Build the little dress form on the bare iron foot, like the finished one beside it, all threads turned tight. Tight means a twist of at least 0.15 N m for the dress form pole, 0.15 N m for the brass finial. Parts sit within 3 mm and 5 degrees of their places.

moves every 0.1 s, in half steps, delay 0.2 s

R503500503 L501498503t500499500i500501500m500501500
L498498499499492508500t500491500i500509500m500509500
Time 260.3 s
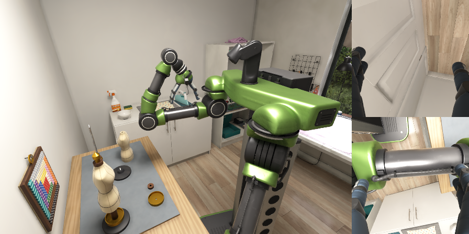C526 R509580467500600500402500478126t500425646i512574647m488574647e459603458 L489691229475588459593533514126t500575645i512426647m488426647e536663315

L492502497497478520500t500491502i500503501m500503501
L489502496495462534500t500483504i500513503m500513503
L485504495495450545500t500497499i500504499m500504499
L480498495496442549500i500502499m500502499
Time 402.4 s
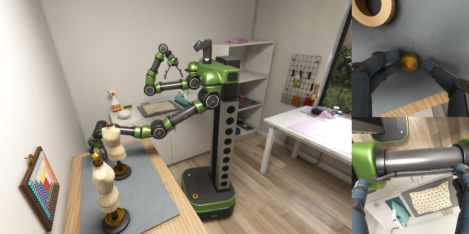C526 R491580610500600500401500486126t500425646i512574647m488574647e441603604 L366679475500600500402500517033t500525645i512475647m488475646e467637488

L502498501t500495500i500505500m500505500
Lt500495500i500505500m500505500
L502498501499498502500t500495500i500505500m500505500
Lt500500499i500505500m500502500
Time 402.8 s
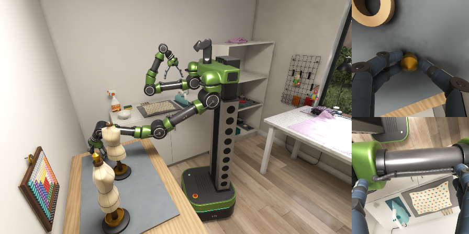C526 R491580610500600500401500486126t500425646i512574647m488574647e441603604 L366679475500600500402500518022t500519645i512481647m488481646e467637488

Lt500496498i500503499m500503499
L502498501500500500500t500490496i500506497m500506497
Lt500486495i500508497m500509497
Li500509497
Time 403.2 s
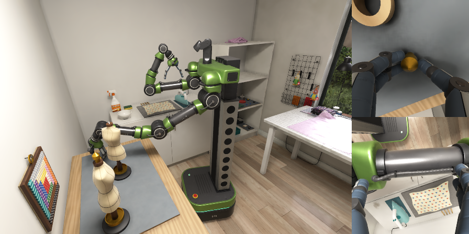C526 R491580610500600500401500486126t500425646i512574647m488574647e441603604 L366679475500600500402500517019t500519645i512483647m488482647e467638489

Li500509497m500509497
L504486499
L504468499
L504450501
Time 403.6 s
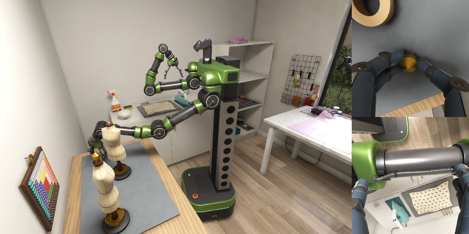C526 R491580610500600500401500486126t500425646i512574647m488574647e441603604 L366679475500600500402500518017t500517645i512483647m488482646e467637489

L504440501
L504448501
L502466501
hold
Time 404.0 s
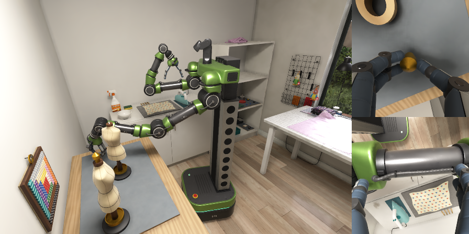C526 R491580610500600500401500486126t500425646i512574647m488574647e441603604 L366671475500600500402500518017t500517645i512483647m488482646e466635488

hold
hold
hold
R504498501 L504496501
R504492501e500498500 L504490501e498488499
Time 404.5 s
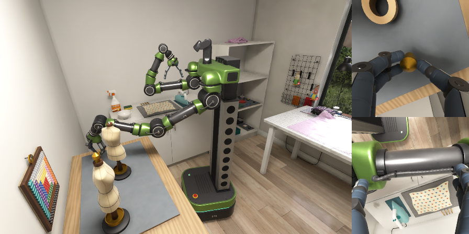C526 R491580610500600500401500486126t500425646i512574647m488574647e441603604 L366669475500600500402500518017t500517645i512483647m488482646e466634488

R502484501e500490500 L504482501e498480499
R502474501e501482498 L504472499e498468499
R502466501e501472498 L504464499e498460499
R504458501e501464498 L503456499e496450499
R504448499e500454500 L502446501e496444499
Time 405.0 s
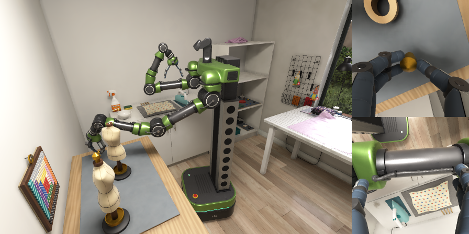C526 R491577610500600500401500486126t500425646i512574647m488574647e441599604 L366667475500600500402500518017t500517645i512483647m488482646e466631488

R504440501e500446500 L502438501e494438498
R504434501e500440500 L504432501e496436499
R502436501e500442500 L504434501e496434499
R502438501e501444498 L504436501t500490496i500510496m500510496e496434499
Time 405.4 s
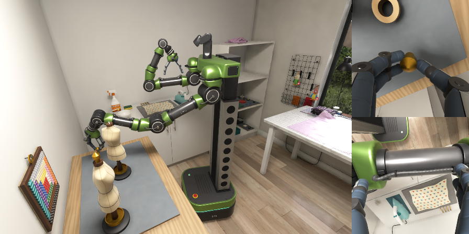C526 R491570610500600500401500486126t500425646i512574647m488574647e441593604 L366659475500600500402500518017t500517645i512483647m488482646e466625488

R503440499e501446498 L502438501e496434499
R504442499e501448498 L502440501e496436499
R504446501e500452500 L502444501e496438499
R504446501e500452500 L504444501e498440499
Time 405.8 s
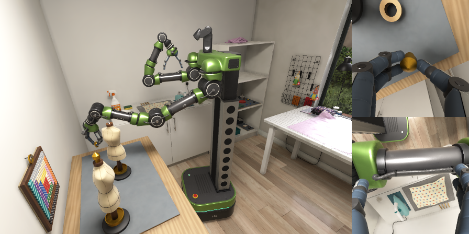C526 R491558610500600500401500486126t500425646i512574647m488574647e441580604 L366647475500600500402500518017t500517645i512483646m488483646e466612488

R504444501e500450500 L504442501e498438499
R502442501e500448500 L504440501e496436499
R502444501e500450500 L504442499e496436499
R502442501e500450500 L504440499e496436499
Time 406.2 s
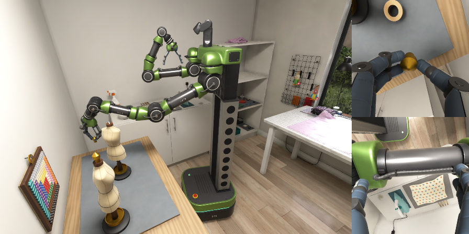C526 R491549610500600500401500486126t500425646i512574647m488574647e441570604 L366638475500600500402500518017t500517645i512483646m488483646e466603488

R504442501e500448500 L504440499e496436499
R504442501e500448500 L502440501e496436499
R504446501e501452498 L502444501e496438499
R504448501e501454498 L504446501e496440499
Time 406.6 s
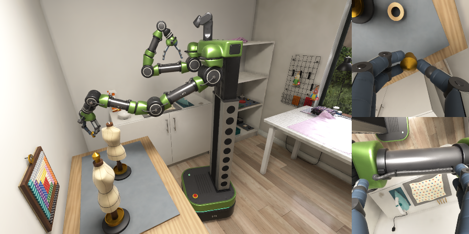C526 R491541610500600500401500486126t500425646i512574647m488574647e441563604 L366630475500600500402500518017t500517645i512483646m488483646e466596488

R504444499e501452498 L504444501e496438499
R504442499e501448498 L504440501e496436499
R504444499e501450498 L504440501e496436499
R502444501e500452500 L504440501e496436499
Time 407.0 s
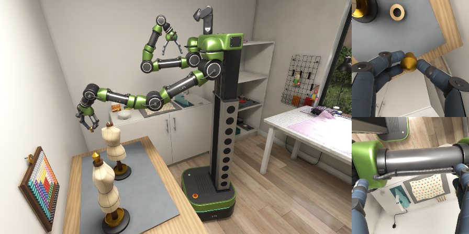C526 R491532610500600500401500486126t500425646i512574647m488574647e441554604 L366621475500600500402500518017t500517645i512483646m488483646e466587488

R502444501e500452500 L504442501e496436499
R502440501e500446500 L504440501e496434499
R504442501e500448500 L502440501e496434499
R504444501e500450500 L504442499e496436499
